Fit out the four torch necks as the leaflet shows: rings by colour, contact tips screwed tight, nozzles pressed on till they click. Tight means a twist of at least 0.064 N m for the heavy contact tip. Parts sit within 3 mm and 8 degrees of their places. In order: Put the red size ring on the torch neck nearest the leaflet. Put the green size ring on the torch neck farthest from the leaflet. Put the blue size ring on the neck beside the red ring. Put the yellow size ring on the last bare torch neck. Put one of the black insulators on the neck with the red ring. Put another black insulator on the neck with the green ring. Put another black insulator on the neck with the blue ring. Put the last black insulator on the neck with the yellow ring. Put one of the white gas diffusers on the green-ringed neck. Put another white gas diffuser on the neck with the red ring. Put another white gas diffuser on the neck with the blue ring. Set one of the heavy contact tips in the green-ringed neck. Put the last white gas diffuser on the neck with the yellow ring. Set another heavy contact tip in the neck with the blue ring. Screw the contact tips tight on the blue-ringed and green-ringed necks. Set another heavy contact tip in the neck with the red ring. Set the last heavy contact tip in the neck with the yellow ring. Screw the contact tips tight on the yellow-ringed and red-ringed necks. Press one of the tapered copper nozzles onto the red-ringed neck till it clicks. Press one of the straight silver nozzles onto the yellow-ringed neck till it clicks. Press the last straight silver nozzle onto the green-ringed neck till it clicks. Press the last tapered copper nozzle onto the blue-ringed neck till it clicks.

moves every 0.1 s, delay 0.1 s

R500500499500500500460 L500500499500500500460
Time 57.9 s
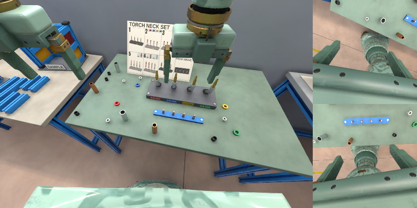C554 R524555311500600499600500498110e594501292 L442545304500600500600500498110e380506269

R507506499500500500460 L501508503500500500460
R517516498501500500460 L502520510500500500460
R528525497501500500476 L503532518500500500470
R536531496 L503541523
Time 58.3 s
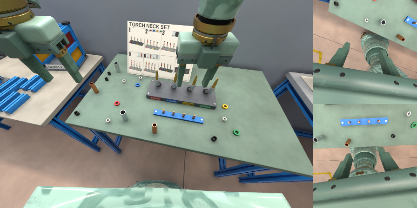C554 R529560311500600500600500498048e597503292 L442551308500600500600500498053e380508271

R541533494 L503545526
R543533494 L504546526
R543532494 L504546526
R542533494 L504546527
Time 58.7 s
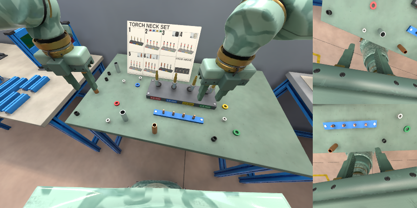C554 R546574308500600500600500498047e612512285 L444571319500600499600500498047e382518279

R542533494 L503546527
R542533494 L503546526
R542533494 L503546526
R542533494 L503547526
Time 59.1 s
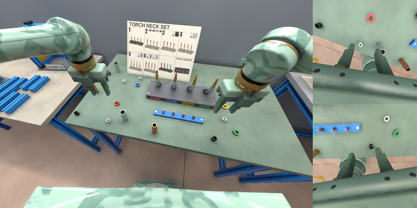C554 R562587306499600500600501498047e626522273 L445588329500600499600500498047e387528286

R541534495 L503547525
R541535495 L503547524
R540535495 L503542520
R538536495 L502533514
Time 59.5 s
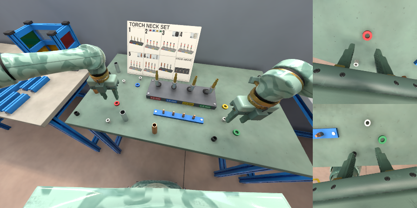C554 R582604304499600500600501499047e635530259 L447611341500600499600500499047e393540292

R531534495 L501520508
R522529496 L500508503
R512519498
hold
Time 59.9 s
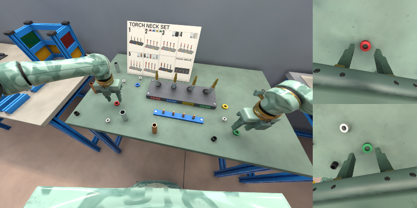C554 R594618302500600500600500498047e638536251 L447619344500600500600500499047e396545294

R501500500
hold
L500500500
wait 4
R500507498 L501504499500501501500
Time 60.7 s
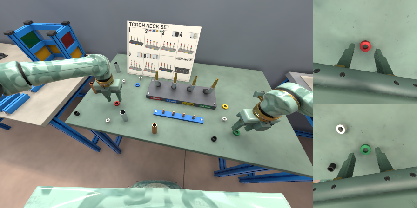C554 R595619302500600500600500498047e638537251 L447619344501600500600499499047e396546294

R500515497 L502510498
R500518498 L501514498
R500517499 L500515499
R500511499 L500511499
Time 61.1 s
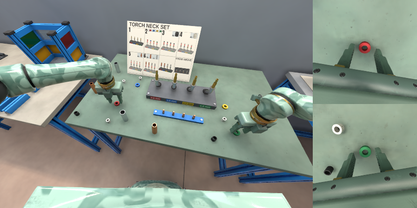C554 R595624302500600500600500498047e638538252 L448622343500600500600500498047e397547295

R500505499 L500505500
hold
hold
R500499500500500500494 L500500499500500500494
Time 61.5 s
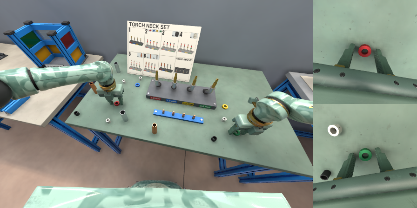C554 R595627301500600500600500498047e637539253 L448626343500600500600500498047e398549295

hold
hold
hold
R500500499500500500460 L500499500500500500460
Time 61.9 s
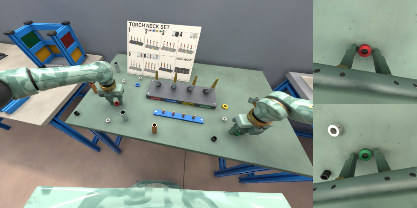C554 R595627302500600500600500498041e637539253 L448626343500600500600500498041e398549295

hold
hold
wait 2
R500498500 L500498499
R500496500 L500496499
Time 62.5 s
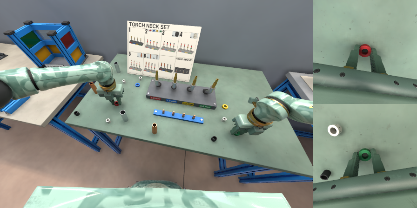C554 R595627301500600500600500498028e637539253 L448626343500600500600500498026e398549295

R500493500 L499494500
R499489500 L499491500
R495482502e500492501 L500485498
R488476505 L500477496
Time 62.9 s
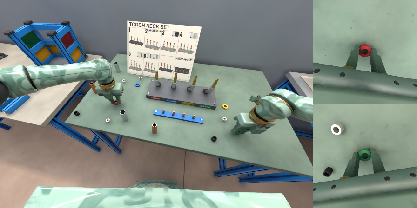C554 R594623302500600500600500498028e638538252 L447623343500600500600500498026e397548295

R475471511 L498467492
R464469516 L497458488
R458469519 L496453485
R456471520 L496451484
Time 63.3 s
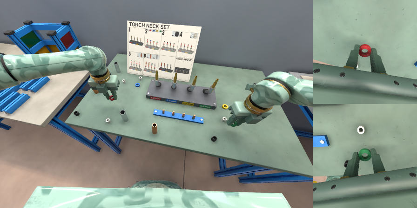C554 R583611307500600500600500498028e635533260 L447607339500600501600500498026e393541293

R455473521 L496451483
R455474521 L496451482499499500500
R455474521 L495451483
R454475521 L496452484499500500500
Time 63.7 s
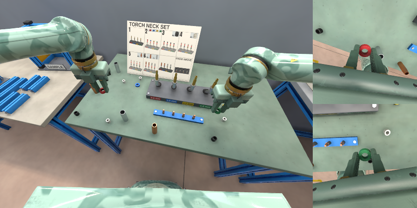C554 R563599316500600500600500498028e624527277 L445586332500600501600500498026e388529288

R454476521 L497460488
R454476521 L498471492
R454476522 L499484496
R454476522
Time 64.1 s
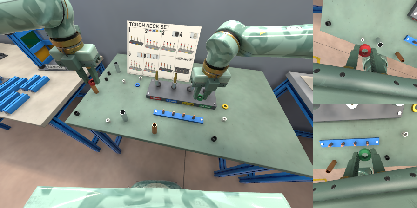C554 R544589326501600500600499498028e609521291 L444571328500600501600500498026e386520284

R454476521
R454476521
R455476521
R457476520
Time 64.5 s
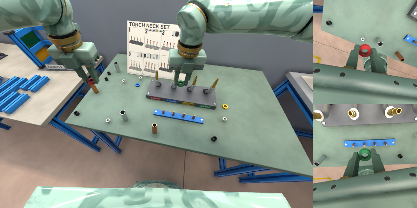C554 R524579335501600499600499498028e589516300 L444571328500600500600500498026e386520284

R464479517
R474483513
R487490506
hold
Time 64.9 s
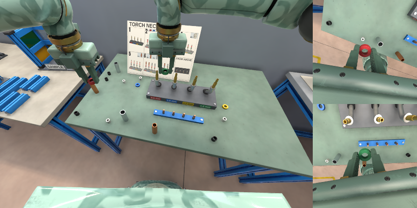C554 R510571342500600500600500498028e572512303 L444571328500600500600500498026e386520284

hold
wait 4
R501500500
hold
hold
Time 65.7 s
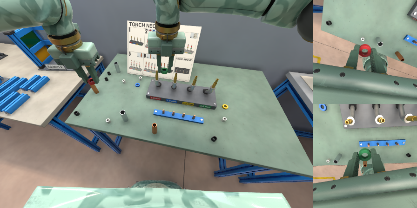C554 R510571342500600500600500498028e571512303 L444571328500600500600500498026e386520284

hold
B501500496
B504499486
B509499472
B513498458
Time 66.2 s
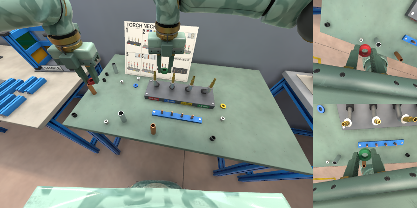C554 R510570342500600500600500498028e571512304 L444571328500600500600500498026e386520284

B516497447
B519497439
B521497434
B521497433
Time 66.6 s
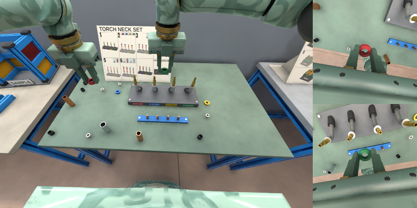C554 R510571342500600500600500498028e571512304 L444571328500600500600500498026e386520284

B519497437
B517497444
R500498498500500500500 B514497455
B510498468
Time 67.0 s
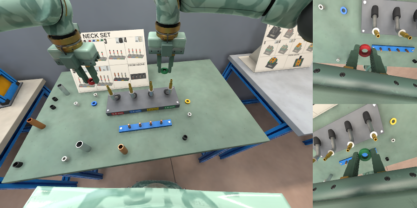C554 R510571342500600500600500498028e569512304 L444571328500600500600500498026e385520281

B505499483
hold
hold
hold
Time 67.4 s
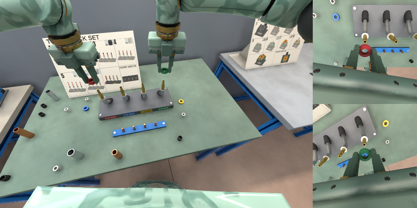C554 R510570342500600500600500498028e571512303 L444571328500600500600500498026e386520283

hold
hold
hold
hold
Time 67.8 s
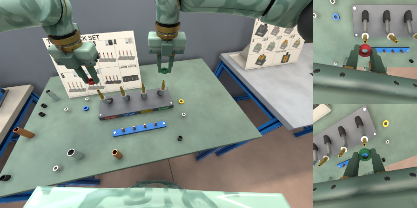C554 R510570342500600500600500498028e571512303 L444571328500600500600500498026e386520283

hold
hold
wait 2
R500510501 L501507500
R500521502 L501516501
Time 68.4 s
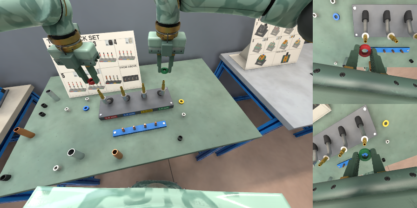C554 R510570342500600500600500498028e571512303 L444571328500600500600500498026e386520284

R500526502 L501522500
R500526501 L500525499
R500525499 L500525499
R500524499 L500523499
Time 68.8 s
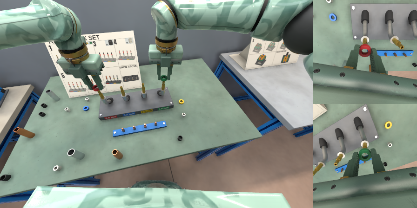C554 R510582343500600500600500498028e571517305 L444581328500600500600500498026e386524285

R500522500 L500522500
R500521500 L500521500
R500518499 L500518499
R500514499 L500514499
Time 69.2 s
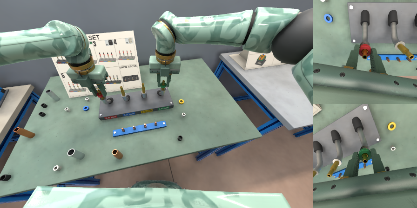C554 R510592343500600500600500498028e571523306 L444591328500600500600500498026e386529285

R500509499 L501509499
R500505500 L500506499
R500502500
R500500499500500500519 L500500499500500499521
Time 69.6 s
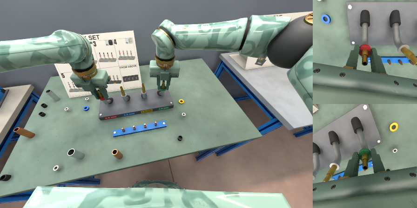C554 R510596343500600500600500498028e571526307 L444594328500600500600500498026e385532285

R500497499 L500498499
R500494499 L500494499
R500489499 L501488499
R500484499 L500482499
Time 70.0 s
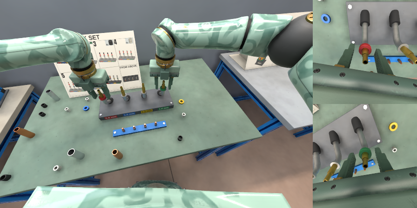C554 R510594342500600500600500498047e571525307 L444593328501600500600499498047e385532285

R501473500 L499472500
R505463500500501500500 L495462501
R515460501500503500500 L484463503
R525466503500505500500 L472473505
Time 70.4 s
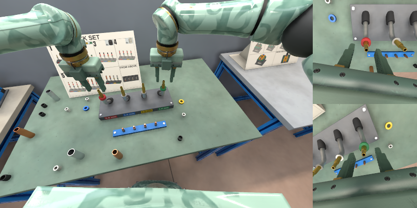C554 R511582343500600500600500497047e572519305 L442580328501600501600499498047e385526284

R533490506500508500500 L464498506
R537517506500509500500 L462522507
R534536506499508500500 L464538507
R529543505500506500500 L467542506
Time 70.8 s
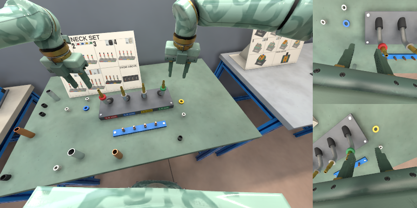C554 R525581345500600500599500486047e582516303 L427582331501600500600499498047e379527277

R522547503500505500500 L470544505
R518549502500504500500 L472545504
R513550502500503500500 L474546504
R509549502 L477545504
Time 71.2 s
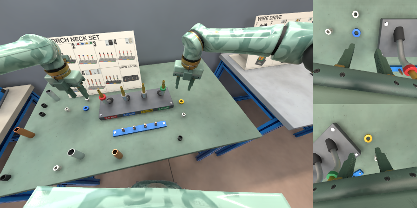C554 R534602347499600500598500479047e589527303 L414602334501600500600499498047e376536273

R506541501501501500500 L483539503501500501500
R503530500501501500500 L489530502
R501516499 L495516500
hold
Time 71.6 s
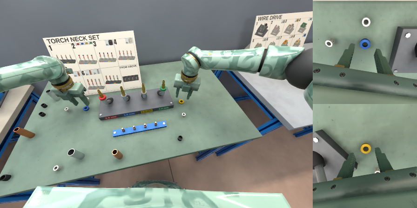C554 R537618347500600500597500477047e589538303 L408617335500600500600500498047e376543272

hold
hold
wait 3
L501499500
hold
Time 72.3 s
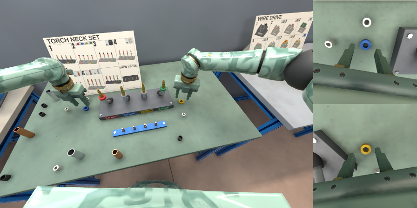C554 R536618347500600500597500478047e589539303 L408617335500600500600500498047e375543272

hold
hold
L500507499
L501514499
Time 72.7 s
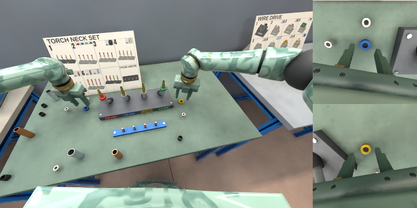C554 R536618347500600500597500478047e589538303 L408617335500600500600500498047e376543272

L501518499
L501516499
L501511499
L500504500
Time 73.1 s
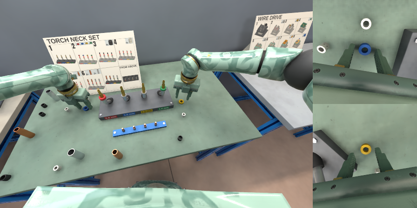C554 R536618347500600500597500478047e589538303 L408625335500600500600500498047e377546273

hold
L500500499
L500500499500500500494
hold
hold
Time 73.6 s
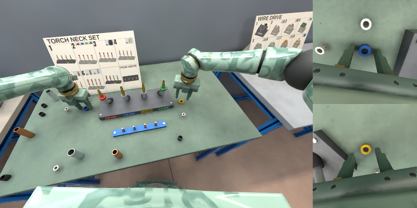C554 R536618347500600500597500478047e589538303 L408625335500600500600500498041e377547273

hold
L500499500500500500460
hold
hold
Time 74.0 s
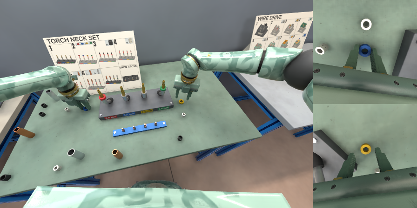C554 R536618347500600500597500478047e589538303 L408625335500600500600500498027e377547273

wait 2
L500498499
L500496499
L500493499
L500488499
L501479500
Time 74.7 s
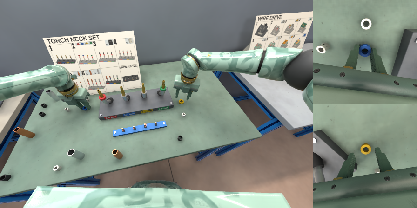C554 R536618347500600500597500478047e589538303 L408624335500600500600500498027e376546273

L503469500
L507458499500498500500
L512450499499496500500e499478501
L519448499499494500500
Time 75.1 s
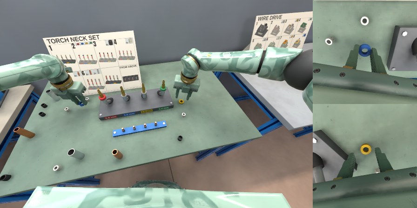C554 R536618347500600500597500478047e589538303 L409611335500600501600500500027e375542272

L526449499499492500500
L533453499499490500500
L538458498499488500500
L543463498500487500500
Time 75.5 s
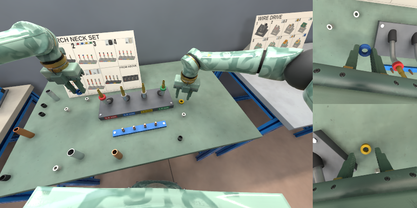C554 R536618347500600500597500478047e589538303 L420590334500600500599500511027e377532275

L547468498500486500500
L550473498500484500500
L552477498500484499500
L554482498500483499500
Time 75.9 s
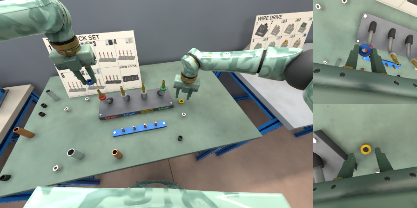C554 R536618347500600500597500478047e589538303 L439576334499600500595501532027e386522284

L553486498500483499500
L545490498500486500500
L534494498500490500500
L518497499500494499500
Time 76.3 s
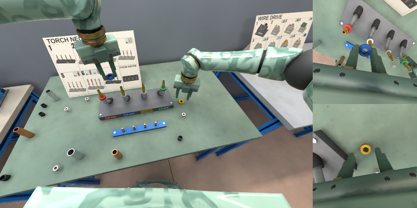C554 R536618347500600500597500478047e589538303 L461569333499600500585501553027e400513293

L506499499
hold
hold
R501507499 L500510499
